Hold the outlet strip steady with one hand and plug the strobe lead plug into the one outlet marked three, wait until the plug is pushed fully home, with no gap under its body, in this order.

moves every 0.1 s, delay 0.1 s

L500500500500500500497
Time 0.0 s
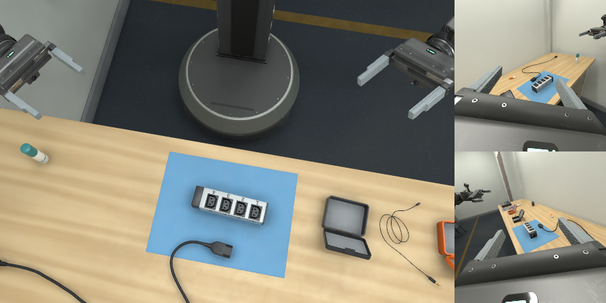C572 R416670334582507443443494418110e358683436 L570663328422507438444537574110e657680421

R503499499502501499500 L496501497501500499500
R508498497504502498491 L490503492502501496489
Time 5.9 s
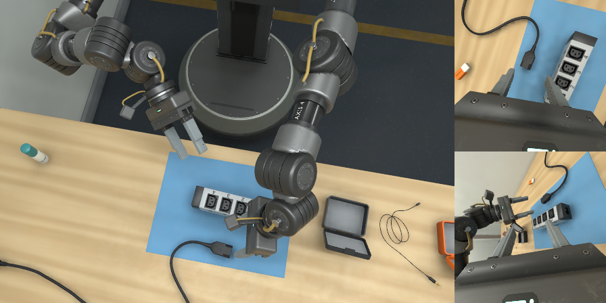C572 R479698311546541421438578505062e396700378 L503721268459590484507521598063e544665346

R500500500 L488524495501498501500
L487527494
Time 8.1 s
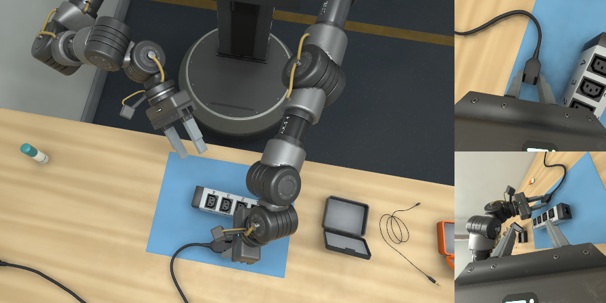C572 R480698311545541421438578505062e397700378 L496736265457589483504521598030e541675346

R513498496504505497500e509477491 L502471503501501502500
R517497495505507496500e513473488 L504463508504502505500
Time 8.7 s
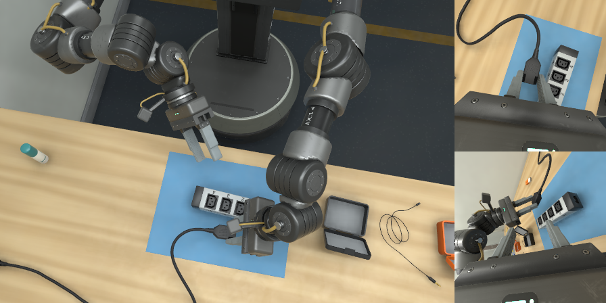C572 R490696307538547420449583524062e406684371 L500717275440580503510504599029e555662344

R520497494506509495500e525470490 L516473540521510520500
R518497494506508495500e523472493 L516473537520510519500
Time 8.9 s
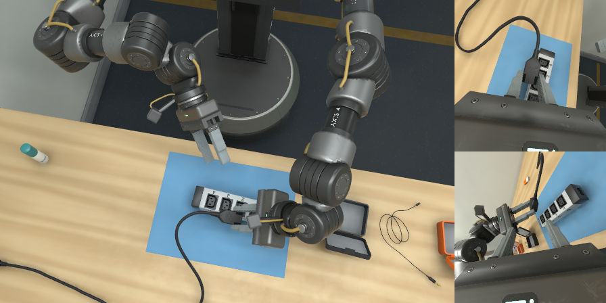C572 R494695306535549420454583531062e411678369 L503711283430569518517492598029e564661343

R513500496505506496500e517478496 L512481529516508514500
R509498497503504497500e513484497 L508485519511506510500
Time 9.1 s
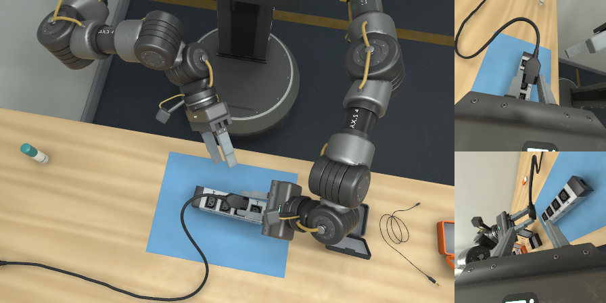C572 R497696305533551420458583536062e415673368 L506707289425559529524483596029e569662343

Re505492499 L503493511506503506500
L501498504
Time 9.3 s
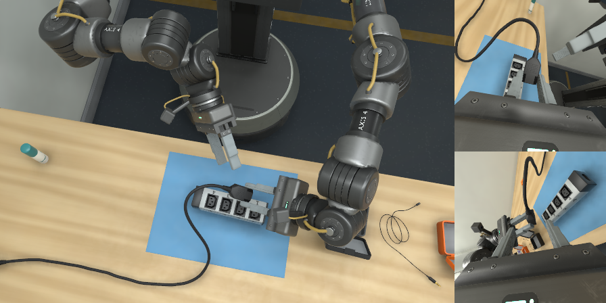C572 R499695304532551420459583538062e417671368 L507705292423554534527480594029e571662342

hold
R500500500501500500500
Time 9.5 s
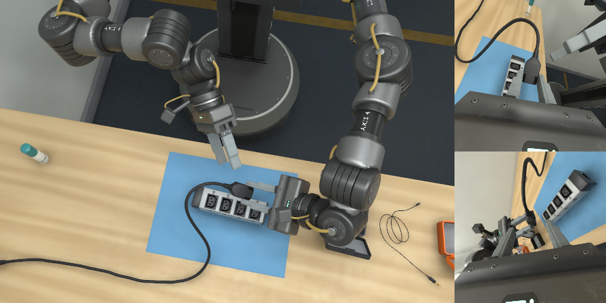C572 R499695304532551420459583537062e416671368 L507705292423553534527479594029e571663342

hold
hold
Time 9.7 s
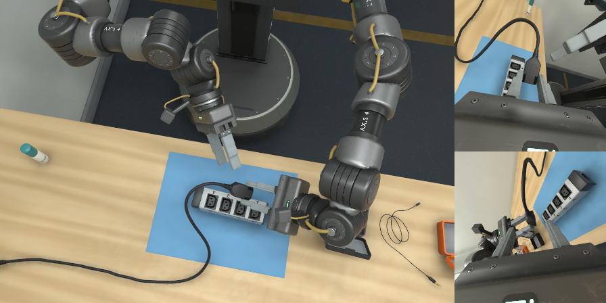C572 R499695304532552421460583538062e417671368 L507705292423553534527479594029e571663342

R502503495500500501492
R504507488501501502483
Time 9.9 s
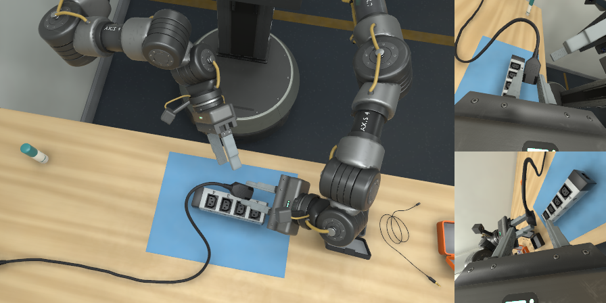C572 R499696304532552421459583538058e417671368 L507705292423553534527479594029e571663342

R506511482501501504500
R508513481501501504497
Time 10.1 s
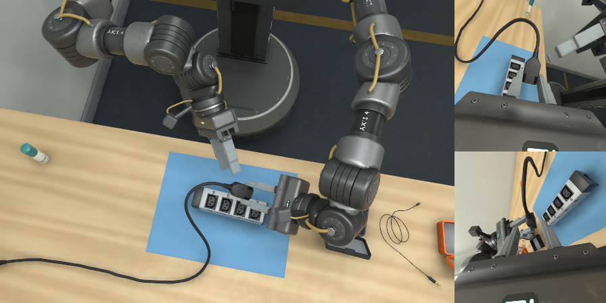C572 R500698300530554421457581539045e420671367 L507705292423553534527479594029e571663342

R507512482501501503500
R505510485
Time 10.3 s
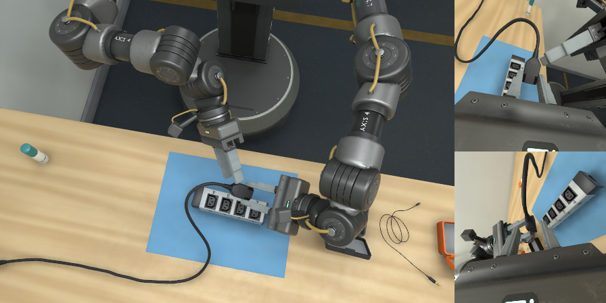C572 R502701296528555421456580541042e423672366 L507705292423553534527479594029e571663342

R503507489
R503506493
